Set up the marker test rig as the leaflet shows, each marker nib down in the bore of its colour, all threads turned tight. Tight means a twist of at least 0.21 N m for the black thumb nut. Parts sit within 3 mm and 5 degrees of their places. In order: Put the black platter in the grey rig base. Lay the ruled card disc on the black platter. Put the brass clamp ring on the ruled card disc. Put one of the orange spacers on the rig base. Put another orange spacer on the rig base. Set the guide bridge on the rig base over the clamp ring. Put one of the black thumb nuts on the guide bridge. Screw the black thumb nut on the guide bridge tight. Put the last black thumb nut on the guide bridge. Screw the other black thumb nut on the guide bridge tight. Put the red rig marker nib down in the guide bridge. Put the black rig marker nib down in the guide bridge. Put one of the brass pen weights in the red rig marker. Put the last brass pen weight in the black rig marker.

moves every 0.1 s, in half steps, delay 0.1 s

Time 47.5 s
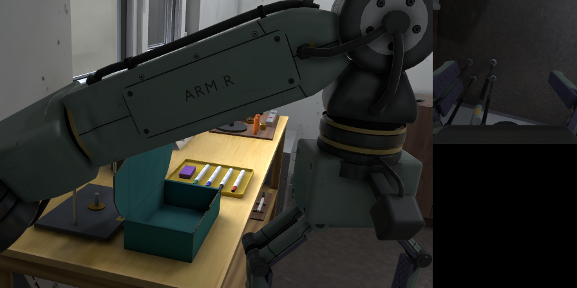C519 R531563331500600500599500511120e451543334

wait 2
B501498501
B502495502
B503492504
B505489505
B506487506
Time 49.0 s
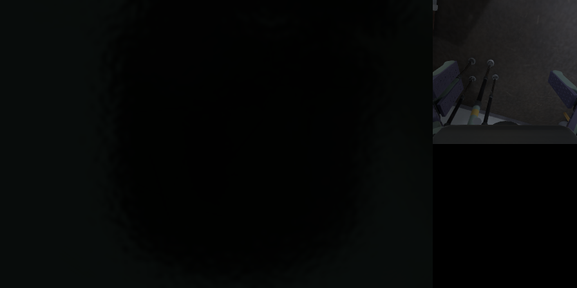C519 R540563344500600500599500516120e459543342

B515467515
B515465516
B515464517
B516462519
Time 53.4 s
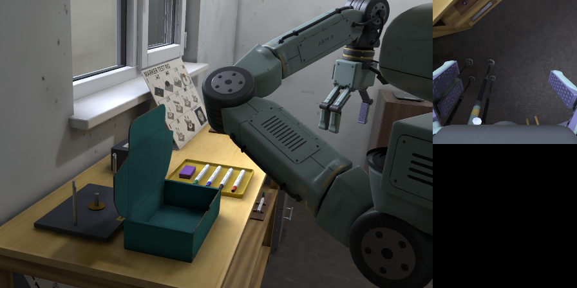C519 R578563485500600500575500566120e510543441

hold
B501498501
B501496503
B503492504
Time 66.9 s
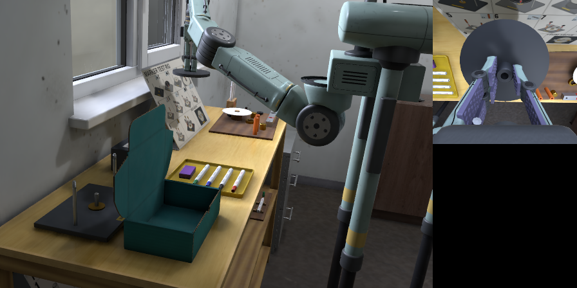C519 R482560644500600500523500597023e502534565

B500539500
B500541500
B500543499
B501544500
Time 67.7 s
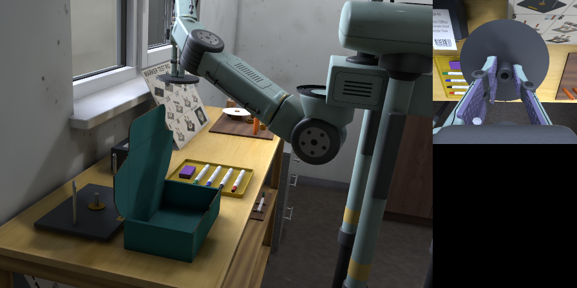C519 R473560610500600500523500597023e494534531

B500548500
B500549500
B501548500
B501549499
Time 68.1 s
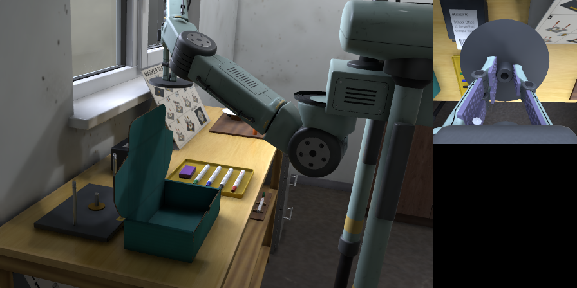C519 R469560591500600500523500597023e489534512

B501549500
B500547500
B501547500
B501546499
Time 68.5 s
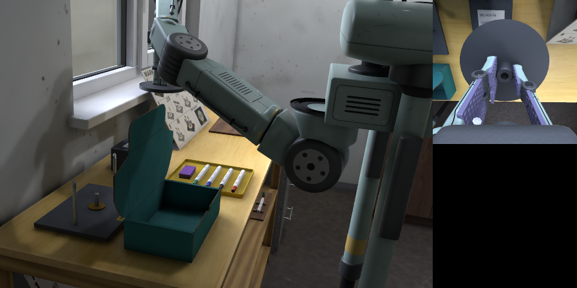C519 R464560572500600500523500597023e484534493

B501547500
B500546500
B500543500
B501542499
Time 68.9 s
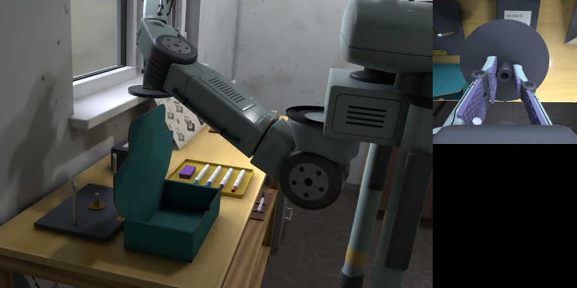C519 R459560553500600500523500597023e480534475

B501540500
B501539500
R500498500 B500537500
B500535499
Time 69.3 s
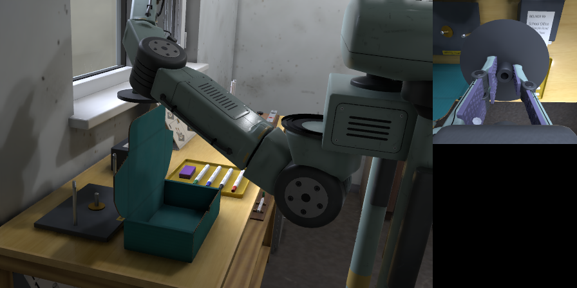C519 R455560538500600500523500597023e475534459

B500532500
B501531500
B501529500
B501526500
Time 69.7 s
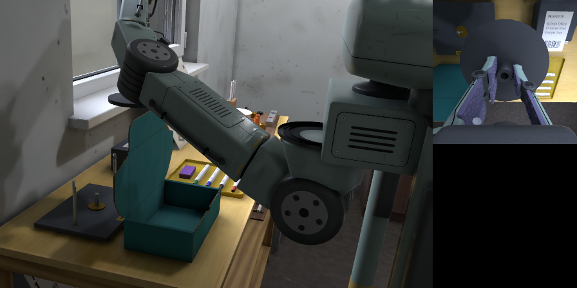C519 R452560525500600500523500597023e472534445

B500523500
B500520500
B500518499
B500515500
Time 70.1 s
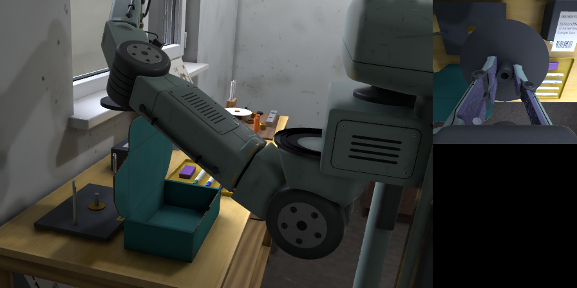C519 R450560516500600500523500597023e470534436

B500513500
B500510500
B500507500
hold
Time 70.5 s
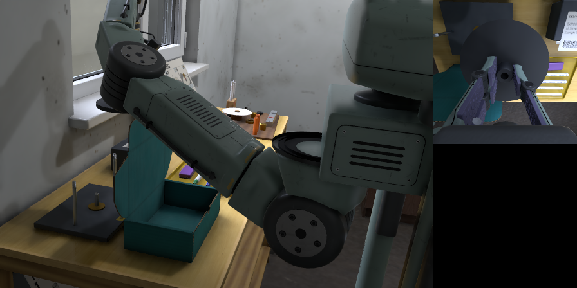C519 R449560512500600500523500597023e468534431

hold
hold
R496508495
R490522486
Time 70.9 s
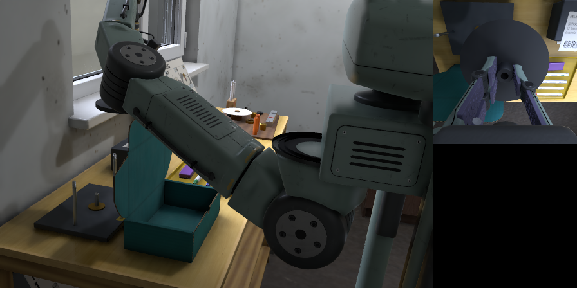C519 R449560511500600500523500597023e468534430

R480544474500496500500
R476562465
R471574456499494498500
R469582451499494498500e460538432
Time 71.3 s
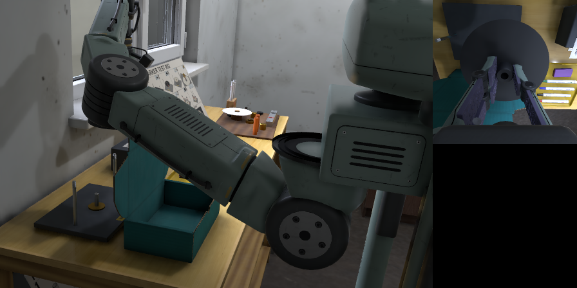C519 R445570505499600500521500598023e463538423

R469586449e463538436
R472584452499498498500e469542442
R478588459499500498500e473546449
R484588467500504500500e479542456
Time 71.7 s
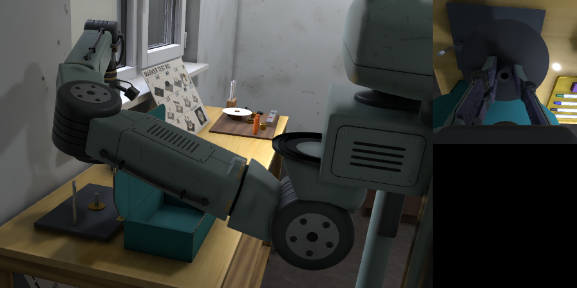C519 R439588495500600500518500598023e455547410

R489582476500506500500
R494568485500506500500
R498548494500504500500
R501530498500504500500
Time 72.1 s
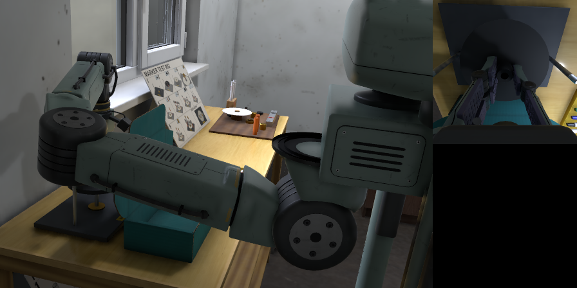C519 R437604491500600500522500598023e451556403

R500512500
R499502498
hold
hold
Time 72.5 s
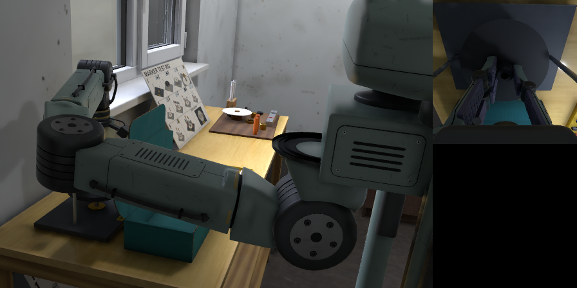C519 R437607491500600500523500597023e451558402

hold
R500502500
R500506500
R500510500
R500510500
R499510498
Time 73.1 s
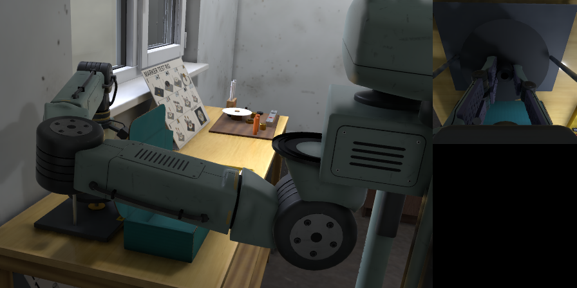C519 R437608491500600500523500597023e451559402

R499510498
R500510500
R500512500
R500512500
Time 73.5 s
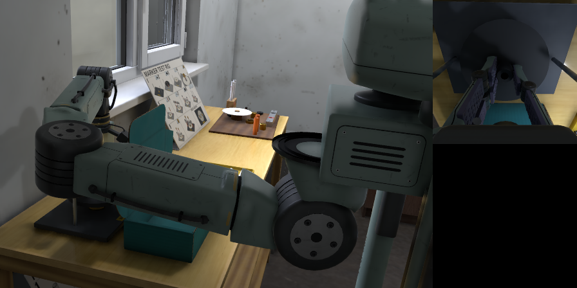C519 R437611490500600500523500597023e451560402

R500510500
R500510500
R500510500e500498500
R500510500
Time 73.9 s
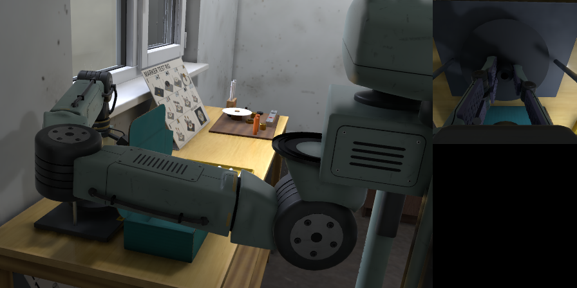C519 R437613490500600500523500597023e450562402

R500510500
R500512500
R500512500
R500510500
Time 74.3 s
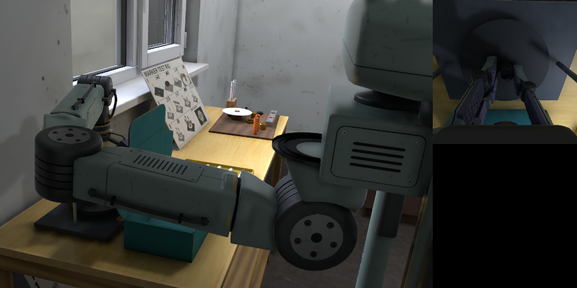C519 R437616490500600500523500597023e450562401

R500508500
R500506500500500500513
hold
hold
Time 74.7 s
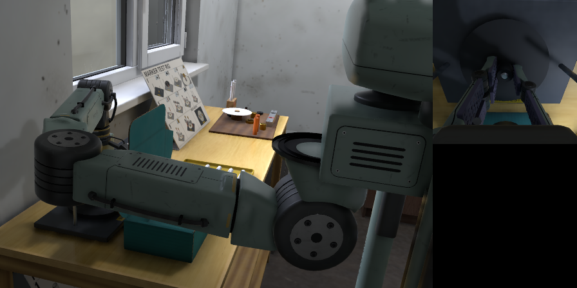C519 R437618491500600500523500597023e450564401

hold
hold
hold
R500486500
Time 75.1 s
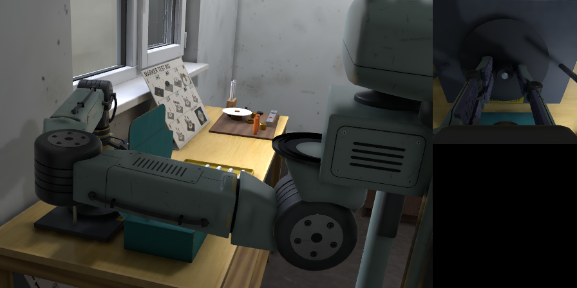C519 R437618491500600500523500597036e450564401

R500468500500500500540
R503444503500498500540
R507426510500498500540e507458519
R516412527500498500540e514448534
